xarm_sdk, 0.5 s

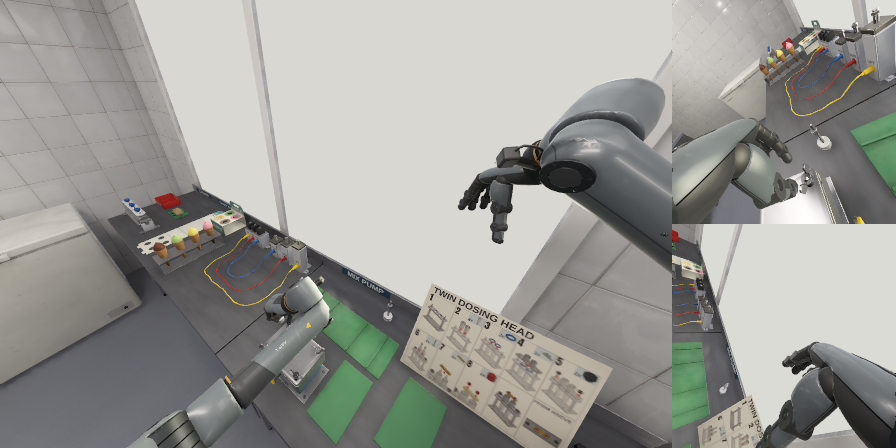R 531 -275 598, 0 0 -100, 100 0 0, 96, tips 17 -13 122, 29 106 123, 6 107 125, -18 107 121. L 579 190 172, 0 0 -100, -40 -92 0, 11, tips 16 -27 124, 25 -66 125, 6 -44 75, -13 -40 67. Base. Camera 140 3 836, 83 3 -55, 4 -100 0
right.set_servo_cartesian([531.0, -275.2, 597.8, -180.0, -0.1, 90.0])
right.set_gripper_position(850)
right.move_thumb(16.9, -12.7, 121.9)
right.move_index(29.1, 106.0, 123.5)
right.move_middle(5.6, 107.0, 124.6)
right.move_ring(-18.0, 106.8, 121.1)
left.set_servo_cartesian([578.6, 190.0, 172.3, -179.9, 0.3, -23.4])
left.set_gripper_position(99)
left.move_thumb(16.3, -27.2, 123.8)
left.move_index(25.2, -66.0, 125.2)
left.move_middle(5.6, -43.8, 75.0)
left.move_ring(-13.1, -40.4, 66.6)
base.move(0.0, 0.0, 0.0)

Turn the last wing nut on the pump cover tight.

right.set_servo_cartesian([530.2, -275.6, 598.5, -180.0, 0.0, 90.0])
left.set_servo_cartesian([557.4, 208.7, 171.2, -180.5, 0.1, -62.1])
left.move_thumb(16.5, -27.4, 123.8)
left.move_index(24.9, -65.7, 125.3)
left.move_middle(5.6, -43.9, 74.5)
left.move_ring(-13.2, -40.4, 66.2)
